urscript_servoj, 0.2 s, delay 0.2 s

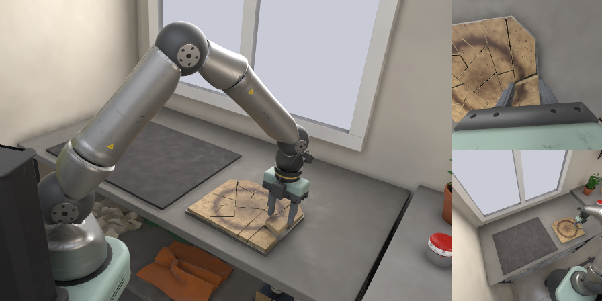R joints 58 33 3 102 -2 45 -29, 333 -430 50, 0 0 -100, -43 -90 0, 50. Torso joints 532. Base. Camera -553 -440 685, 87 17 -46, 22 -97 6
servoj([1.0138, 0.5752, 0.0509, 1.7807, -0.0341, 0.7855, -0.4993])
rq_move(139)
set_torso([0.532])
set_base([0.000, 0.000, 0.0000])

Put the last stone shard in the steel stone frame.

servoj([1.0127, 0.5798, 0.0502, 1.7829, -0.0342, 0.7790, -0.4977])
rq_move(163)
set_base([0.000, 0.000, -0.0001])
